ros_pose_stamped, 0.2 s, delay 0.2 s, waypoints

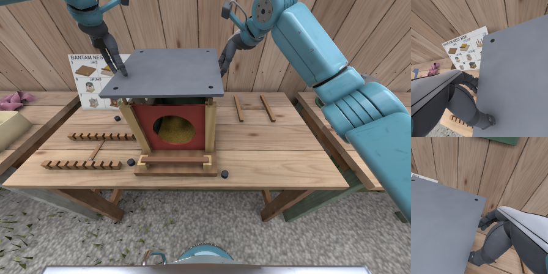R 648 -53 328, 1 45 -89, 99 -11 -4, 61, tips 9 11 124, 21 86 125, 6 87 125. L 602 276 337, -20 -24 -95, -70 -64 31, 66, tips 15 -6 124, 24 -86 125, 7 -88 125. Base. Head 0 48. Camera 140 1 532, 67 0 -74, 0 -100 0
right_pose: {position: {x: 0.6479, y: -0.0526, z: 0.3282}, orientation: {x: -0.726, y: -0.647, z: -0.159, w: 0.167}}
right_gripper: {position: 0.0606}
right_thumb: {thumb_x: 0.0087, thumb_y: 0.0106, thumb_z: 0.1237}
right_index: {index_x: 0.0213, index_y: 0.0856, index_z: 0.1253}
right_middle: {middle_x: 0.0064, middle_y: 0.0866, middle_z: 0.1249}
left_pose: {position: {x: 0.6018, y: 0.2762, z: 0.3367}, orientation: {x: 0.905, y: -0.395, z: -0.044, w: 0.150}}
left_gripper: {position: 0.0658}
left_thumb: {thumb_x: 0.0149, thumb_y: -0.0062, thumb_z: 0.1245}
left_index: {index_x: 0.0237, index_y: -0.0862, index_z: 0.1250}
left_middle: {middle_x: 0.0069, middle_y: -0.0877, middle_z: 0.1255}
base: {forward: 0.0000, left: 0.0000, turn_left: 0.000}
head: {pan: 0.001, tilt: 0.838}

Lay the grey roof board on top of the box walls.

right_pose: {position: {x: 0.6461, y: -0.0487, z: 0.3280}, orientation: {x: -0.727, y: -0.645, z: -0.157, w: 0.175}}
right_gripper: {position: 0.0643}
right_thumb: {thumb_x: 0.0149, thumb_y: 0.0077, thumb_z: 0.1245}
right_index: {index_x: 0.0236, index_y: 0.0859, index_z: 0.1254}
right_middle: {middle_x: 0.0064, middle_y: 0.0865, middle_z: 0.1250}
left_pose: {position: {x: 0.6038, y: 0.2668, z: 0.3376}, orientation: {x: 0.898, y: -0.408, z: -0.050, w: 0.155}}
left_gripper: {position: 0.0511}
left_thumb: {thumb_x: 0.0149, thumb_y: -0.0063, thumb_z: 0.1245}
left_index: {index_x: 0.0257, index_y: -0.0775, index_z: 0.1260}
left_middle: {middle_x: 0.0068, middle_y: -0.0879, middle_z: 0.1255}
base: {forward: -0.0005, left: 0.0006, turn_left: 0.000}
